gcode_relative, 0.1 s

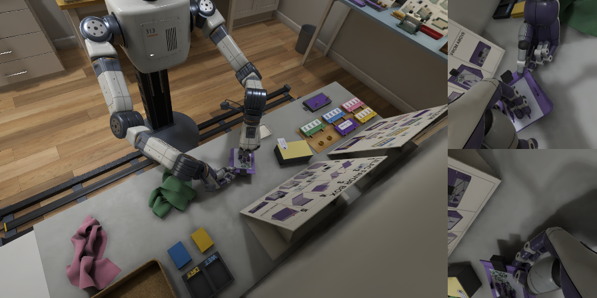R 696 -7 48, -1 98 -17, 28 -16 -94, 0, tips 15 38 124, 23 52 125, 6 52 125, -10 43 56, -22 42 51. L 636 76 68, -15 14 -98, -81 55 21, 35, tips 13 -11 124, 24 -60 125, 6 -61 125, -10 -40 66, -21 -39 59. Base. Camera 964 -326 802, -41 38 -83, 55 83 11

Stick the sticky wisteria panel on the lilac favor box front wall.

T2 G91 G1 X11.2 Y-10.7 Z0.7 A0.0 B0.0 C0.0 S35.9
